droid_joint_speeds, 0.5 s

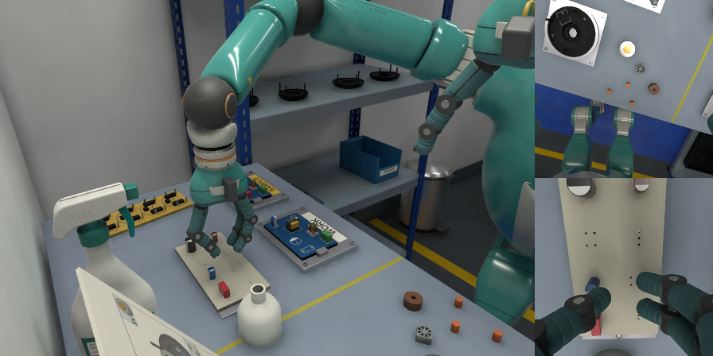R joints -42 129 54 88 -67 68 33, 503 -426 60, -1 0 -100, -97 23 1, 19, tips 0 -19 145, 12 18 147, -12 17 146. L joints 145 32 -75 82 -64 98 -5, 431 -84 282, 0 0 -100, 0 -100 0, 126, tips 0 75 145, 12 -74 147, -12 -74 147. Torso joints 354. Camera 828 -15 435, -65 -62 -44, -68 73 -3

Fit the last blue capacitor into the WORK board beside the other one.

[-0.20, 0.21, 0.10, -0.30, 0.09, -0.04, 0.25, 0.85, 0.000, 0.000, 0.000, 0.000, 0.000, 0.000, 0.000, 0.000, 0.000, 0.00, 0.00, 0.00, 0.00, 0.00, 0.00, 0.00, 0.00, 0.000, 0.000, 0.000, 0.000, 0.000, 0.000, 0.000, 0.000, 0.000, 0.001]
